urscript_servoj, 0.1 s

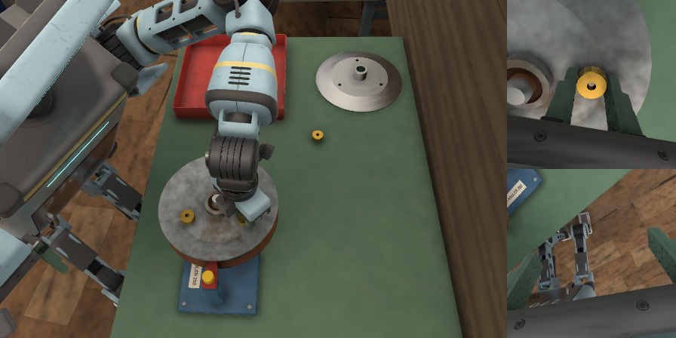R joints 20 136 45 115 -38 91 -131, 354 -248 355, 0 0 -100, 0 -100 0, 110. L joints 153 21 -117 102 -63 71 140, 480 79 149, 0 0 -100, 94 -33 0, 28. Torso joints 356. Base. Camera 712 -210 882, -31 45 -84, 87 49 -6
servoj([0.3544, 2.3764, 0.7856, 2.0099, -0.6556, 1.5898, -2.2837]) # right
rq_move(0) # right
servoj([2.6617, 0.3642, -2.0501, 1.7886, -1.0969, 1.2414, 2.4489]) # left
rq_move(189) # left
set_torso([0.356])
set_base([0.000, 0.000, 0.0000])

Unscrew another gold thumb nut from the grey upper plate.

servoj([0.3524, 2.3785, 0.7860, 2.0087, -0.6555, 1.5886, -2.2838]) # right
servoj([2.6940, 0.3442, -2.0928, 1.7866, -1.0698, 1.2158, 2.6244]) # left
rq_move(255) # left
